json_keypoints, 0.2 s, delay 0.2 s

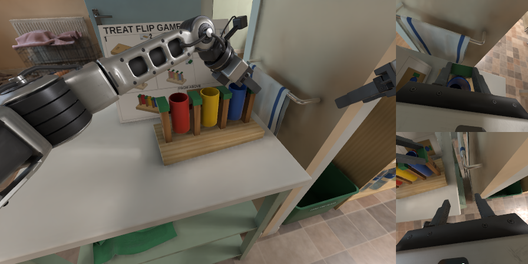R 398 -347 195, 56 13 -82, 23 -97 0, 58. L 562 -191 151, 21 -73 -65, -96 -27 -1, 46. Base. Camera 122 -7 378, 74 -6 -67, -9 -100 0
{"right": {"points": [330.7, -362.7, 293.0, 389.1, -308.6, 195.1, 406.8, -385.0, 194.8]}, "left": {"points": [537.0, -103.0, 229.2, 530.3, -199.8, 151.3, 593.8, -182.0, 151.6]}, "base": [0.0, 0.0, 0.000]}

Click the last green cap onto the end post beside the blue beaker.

{"right": {"points": [331.7, -363.1, 292.2, 390.0, -309.0, 194.2, 407.6, -385.3, 193.9]}, "left": {"points": [538.0, -104.1, 212.1, 535.8, -198.2, 132.8, 588.8, -183.5, 132.9]}, "base": [-0.2, 0.0, 0.000]}
